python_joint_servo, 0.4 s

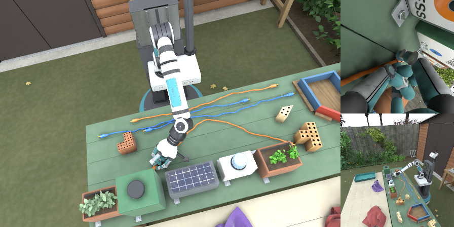R joints -3 21 101 -63 47 136, 693 -128 12, 43 -63 -65, -19 -76 62, 29, tips 0 30 95, 10 -4 148, 16 22 108, -7 7 147, 16 4 113. Torso joints 428. Base. Camera 986 -9 1028, -48 -1 -88, 16 98 -10
arm.servo_j([-0.056, 0.368, 1.770, -1.099, 0.826, 2.377])
arm.gripper.move(0.029)
arm.move_thumb(0.000, 0.030, 0.095)
arm.move_index(0.010, -0.004, 0.148)
arm.move_middle(0.016, 0.022, 0.108)
arm.move_ring(-0.007, 0.007, 0.147)
arm.move_little(0.016, 0.004, 0.113)
torso.move(0.428)
base.move(0.000, 0.000, 0.000)

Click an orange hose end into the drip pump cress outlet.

arm.servo_j([-0.060, 0.340, 1.768, -1.078, 0.831, 2.333])
arm.gripper.move(0.014)
arm.move_thumb(0.000, 0.028, 0.100)
arm.move_index(-0.003, 0.000, 0.141)
arm.move_middle(0.016, 0.022, 0.109)
arm.move_ring(0.003, -0.004, 0.138)
arm.move_little(0.019, 0.006, 0.107)
